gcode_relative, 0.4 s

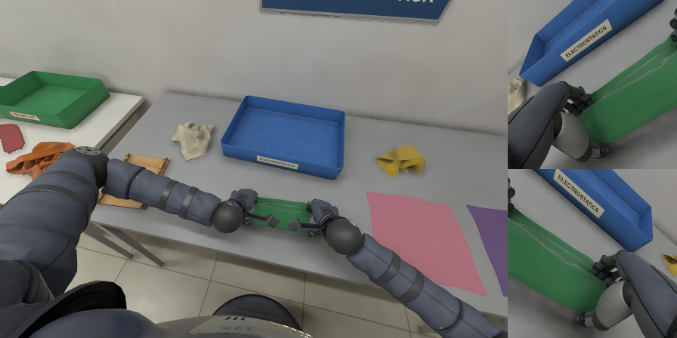R 423 -119 16, 5 7 -100, 100 3 5, 62, tips 15 8 124, 21 85 125, 4 85 125, -12 82 122, -27 82 109. L 424 77 16, 5 -7 -100, -100 3 -5, 62, tips 15 -7 124, 21 -84 125, 4 -84 125, -13 -80 122, -28 -81 109. Base. Head 10 52. Camera 121 13 642, 61 11 -79, 17 -98 0

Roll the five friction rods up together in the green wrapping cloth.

T1 G91 G1 X0.2 Y0.5 Z1.0 A0.3 B1.3 C0.0 S47.6
T1 M100 (thumb) 0.9 5.8 -2.1
T1 M100 (index) -0.7 -3.2 -0.2
T1 M100 (middle) -0.4 -2.3 -0.2
T2 G91 G1 X0.9 Y-0.3 Z1.0 A-0.2 B1.0 C0.3 S47.0
T2 M100 (thumb) 0.0 -5.8 -1.0
T2 M100 (index) 0.4 3.4 -0.1
T2 M100 (middle) -0.2 2.6 -0.5
